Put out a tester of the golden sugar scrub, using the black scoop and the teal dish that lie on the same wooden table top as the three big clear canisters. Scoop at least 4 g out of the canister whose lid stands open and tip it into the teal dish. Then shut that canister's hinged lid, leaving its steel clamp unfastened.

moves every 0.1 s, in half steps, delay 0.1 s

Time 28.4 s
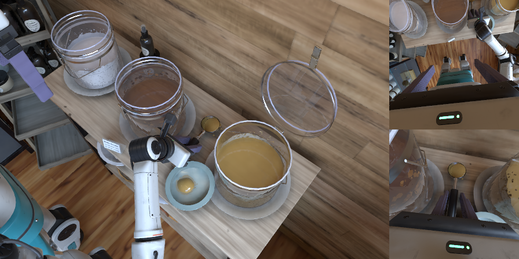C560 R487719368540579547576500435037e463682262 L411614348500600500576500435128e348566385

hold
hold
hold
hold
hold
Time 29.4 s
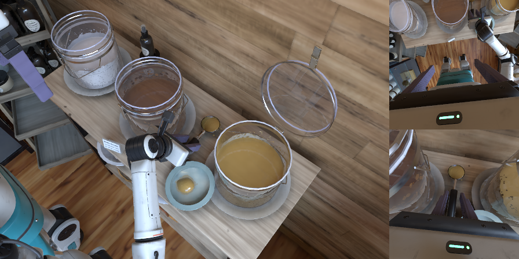C560 R485712366540579547576500435037e465680262 L411614348500600500576500435128e348566385

R490418480
R492410476e535462504
R494404475e548444504
R496400475e555426504
R498402474e550422503
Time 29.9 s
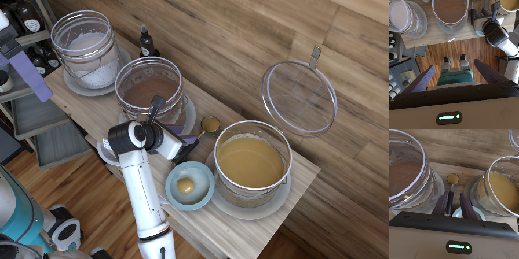C560 R483686359540579547576500435037e476667264 L411614348500600500576500435128e348567385

R509406476e542422499
R524412482500502503500e531434502
R543420488500504503500e526438498
R560426493500504500500e522440496
R573430498500504500500e516452498
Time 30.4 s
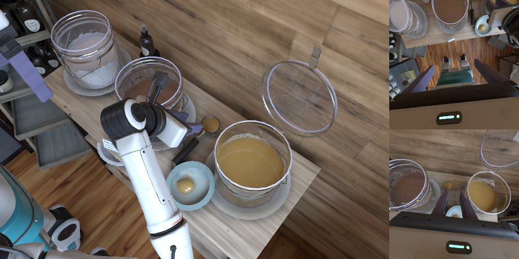C560 R492662355541579546574500433037e484649263 L411614348500600500576500435128e348566385

R580434500500506500500
R583436500500506500500
R583436500502506499500
R580436500502506499500e508456511
R582436499e508448514
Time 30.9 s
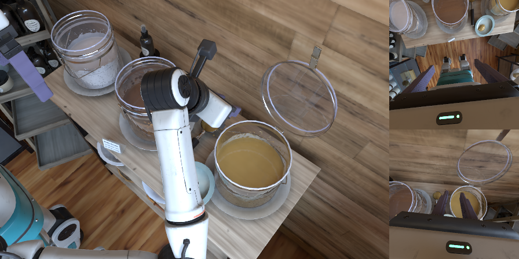C560 R512646355542579544571501430037e487640265 L411614348500600500576500435128e348566385

R584436499500506497500e505452516
R583436500500506497500e502458529
R580438503502506499500
R576444505502506499500
R570456510
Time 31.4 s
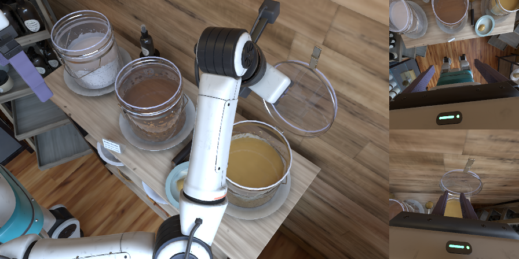C560 R535628355544580542568501427037e488627273 L411614348500600500576500435128e348566385

R563470518500504497500
R556484528
R546496535
R540502533
R533504530
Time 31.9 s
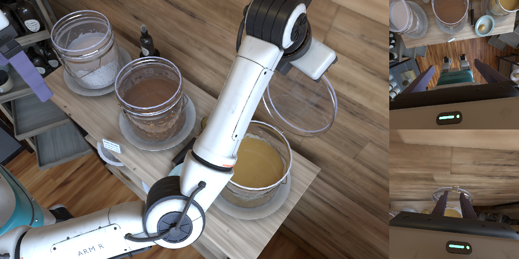C560 R551623362545580541567501425037e484614286 L411614348500600500576500435128e348566385

R524504522
R514502515
hold
R501500502
hold
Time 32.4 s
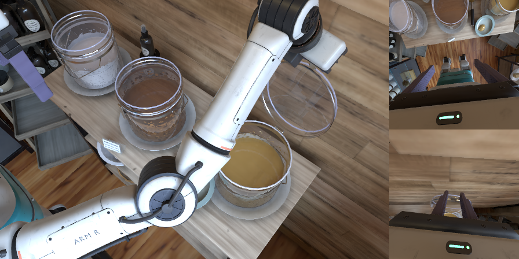C560 R555623365546579541566500425037e482611291 L411614348500600500576500435128e348566385

hold
R501502502500500500497
R502502503500500500496
R501500502
hold
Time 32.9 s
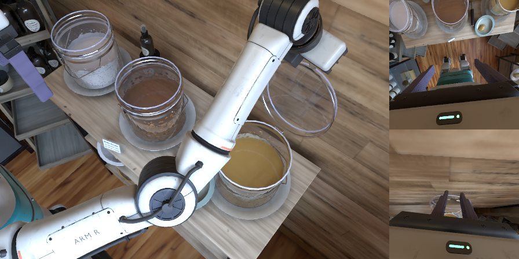C560 R555624366546579541566500425033e482611291 L411614348500600500576500435128e348566385

R500500500500500500497
hold
R500500500500500500497
hold
R500500500500500500497
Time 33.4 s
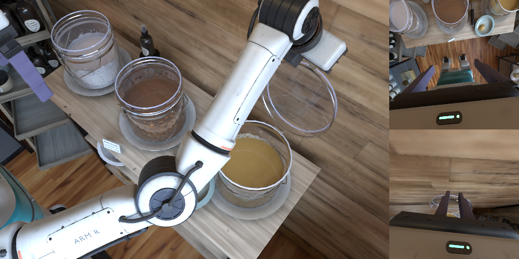C560 R555623366546579541566500425027e482611291 L411614348500600500576500435128e348566385

R500500500
R500500500500500500497
hold
R500500500500500500497
hold
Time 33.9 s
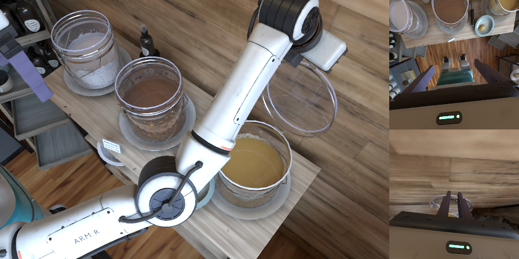C560 R555623365546579541566500425018e482611291 L411614348500600500576500435128e348566385

R500500500500500500497
hold
R502500499500500500497
R500500497
R494500492
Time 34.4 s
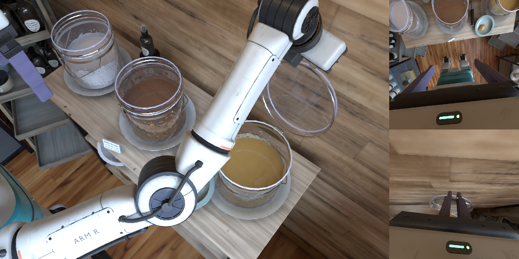C560 R555623366546579541566500425016e482611291 L411614348500600500576500435128e348566385

R486498485502500499496
R472500473502500499508
R458502461502500499500
R447506452502500499500
R440510447500500500500e512542436
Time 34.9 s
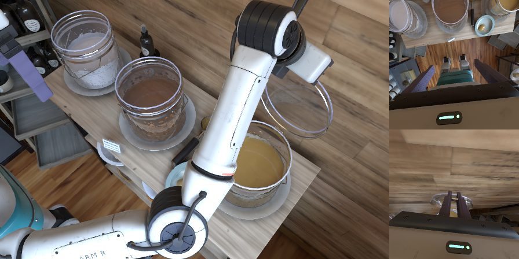C560 R548623359549576543566500425016e486618281 L411614348500600500576500435128e348566385

R439516446500500500500e509540438
R439522446500500500500
R440528447500500497500
R444534449
R447538452500500500500
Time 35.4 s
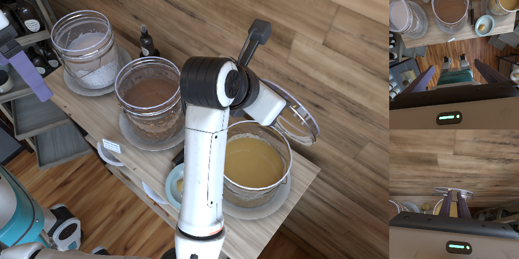C560 R530629343552572546566500425016e488630257 L411614348500600500576500435128e348567385

R448544454502500499500
R452550456502500496500
R454554459500500497500
R458560461500502500500
R461564464502502499500
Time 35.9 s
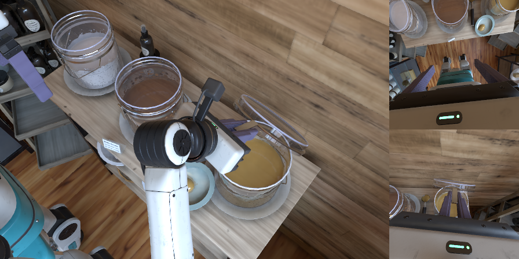C560 R518640332554569548567500425016e483633238 L411614348500600500576500435128e348567385

R466570468500500497500
R470572473500500497500
R475574476503500498500
R477576480503500498500e462444456
R482576483503500498500e474458472
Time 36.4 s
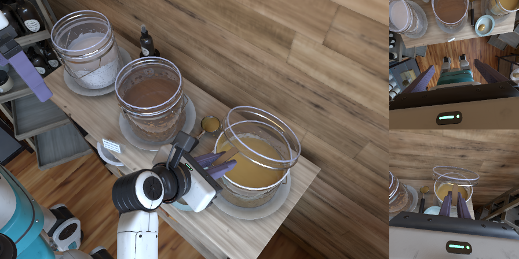C560 R508661323557565551567500425016e469620214 L411614348500600500576500435128e348567385

R488574487503500498500
R491562492
R495552494502500499500
R496534495
R499520498
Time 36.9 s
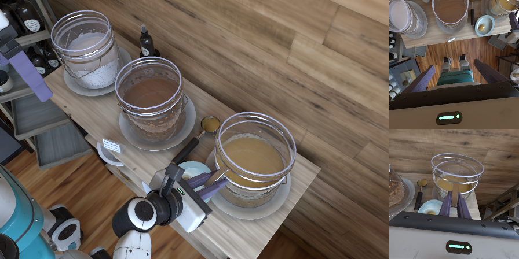C560 R505676321558562552567500425016e467617212 L411614348500600500576500435128e348566385

R499510498
hold
hold
hold
R500504500
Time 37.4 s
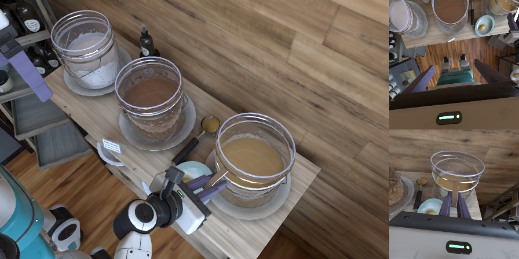C560 R505678321558563552567500425016e467617213 L411614348500600500576500435128e348566385

R502508499
R502516499500502497500
R503522500
R503526500
R503528500500500500500
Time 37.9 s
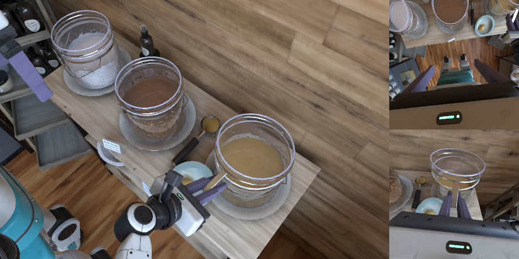C560 R505683321559561552566500425016e469619214 L411614348500600500576500435128e348566385

R503524500
R503518500502502499500
R503512500
R503510500
R503508500
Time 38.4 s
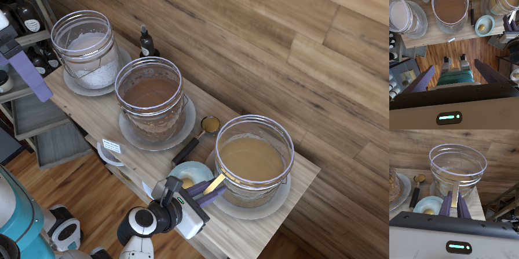C560 R505687321560560553566500425016e469621214 L411614348500600500576500435128e348566385

R503508500
R503506500
R503506500
hold
R503502500500500500524
